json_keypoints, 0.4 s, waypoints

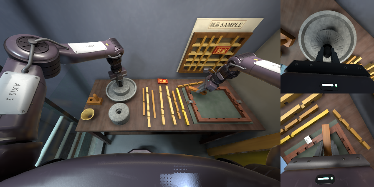R 562 -426 85, 14 29 -95, 89 -45 0, 23. L 611 147 103, -1 0 -100, 50 -87 -1, 22. Base. Head 0 53. Camera 132 -2 615, 60 0 -80, 0 -100 0
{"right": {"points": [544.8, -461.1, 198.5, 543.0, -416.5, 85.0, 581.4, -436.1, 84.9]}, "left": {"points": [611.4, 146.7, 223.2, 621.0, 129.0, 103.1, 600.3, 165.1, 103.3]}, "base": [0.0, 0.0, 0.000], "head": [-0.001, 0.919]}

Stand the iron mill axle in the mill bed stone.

{"right": {"points": [544.7, -461.2, 198.6, 553.3, -421.9, 85.1, 571.1, -431.0, 85.1]}, "left": {"points": [611.5, 146.4, 213.3, 615.3, 138.0, 93.3, 605.1, 155.8, 93.4]}, "base": [0.0, -0.1, 0.000]}
